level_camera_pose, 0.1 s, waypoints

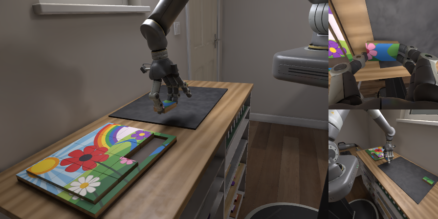R -7 298 835, 9 100 -1, 61 -5 79, 76, tips 0 -53 176, 30 45 178, 0 46 178, -30 107 171. Base. Camera 385, -3 36 93, 100 8 0
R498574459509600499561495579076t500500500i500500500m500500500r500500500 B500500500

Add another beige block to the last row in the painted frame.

R487576414509600499559496581062t500527496i500480496m500479496r500500499 B501500500
